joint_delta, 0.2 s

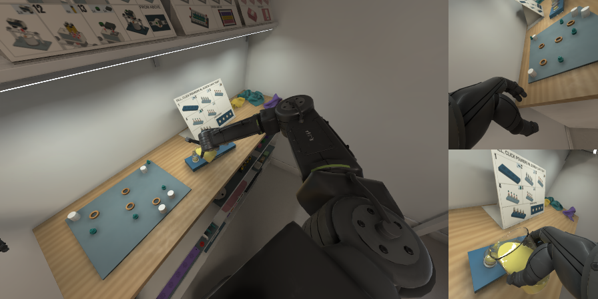R joints 92 47 -119 96 42 -61 129, 610 -271 966, 25 20 -95, 64 -77 0, 62, tips 13 4 105, 18 78 106, 4 79 105, -11 79 102, -24 75 92. L joints 42 54 -28 60 87 -69 -54, 573 449 961, 0 0 -100, -77 64 0, 50, tips 13 -8 105, 20 -71 105, 5 -71 105, -8 -34 56, -18 -33 50. Torso joints 810. Base. Head -35 44. Camera 123 -46 1484, 59 -42 -69, -57 -82 0

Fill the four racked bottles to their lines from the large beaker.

R501500500500502499498485t502541491i500478499m500487499r500495500l500500500 L500500500500500500500501t500500500i500500500m500500500l500500499 B500500500 E500500
